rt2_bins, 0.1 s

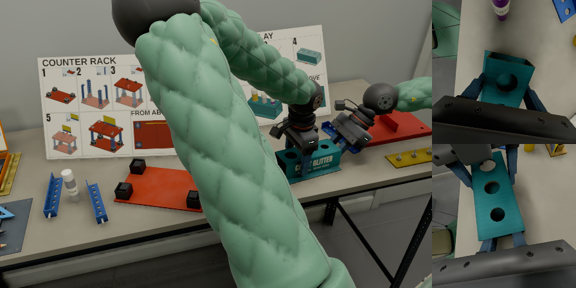R 588 -210 18, 12 62 -77, 98 -19 0, 27. L 602 -108 28, 0 0 -100, 99 -16 0, 73. Camera 11 438 679, 72 -36 -60, -47 -88 -3

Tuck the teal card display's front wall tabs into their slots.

0 128 128 128 128 128 128 193 128 128 128 128 128 128 87
